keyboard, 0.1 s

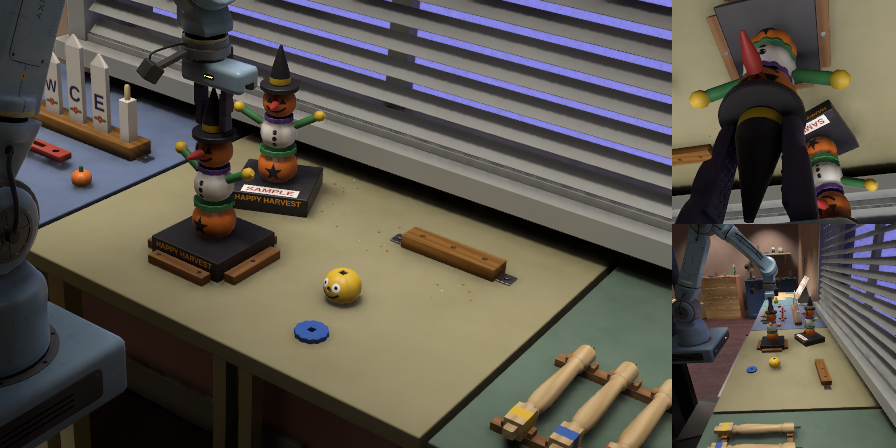R -153 602 1463, 0 100 0, -82 0 57, 30. Camera 817, 2 46 89, 100 -5 0

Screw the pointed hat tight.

> d3 f1 w2 e12 x30
